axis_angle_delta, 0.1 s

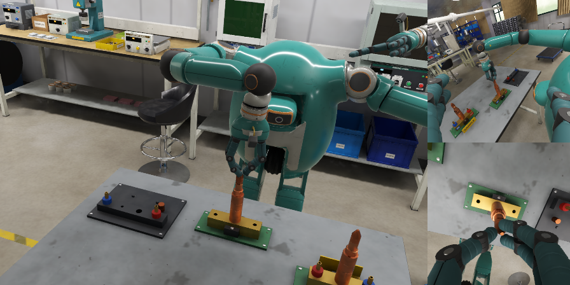R 504 -24 200, 2 -6 -100, 34 -94 6, 2, tips 0 -11 145, 12 8 146, -12 9 146. L 132 241 449, 67 -72 -19, -73 -59 -34, 126, tips 0 75 145, 12 -74 147, -12 -74 147. Base. Camera 1267 120 681, -85 -25 -47, -31 95 6

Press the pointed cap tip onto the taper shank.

right position: 0.1 0.0 -0.7; rotation: 0.38 0.55 0.74 0.1; gripper: 0.4; thumb: 0.0 0.0 0.0; index: 0.0 0.3 0.1; middle: 0.0 0.2 0.1
left position: 0.1 0.0 0.0
base: 0.0 0.0 0.0
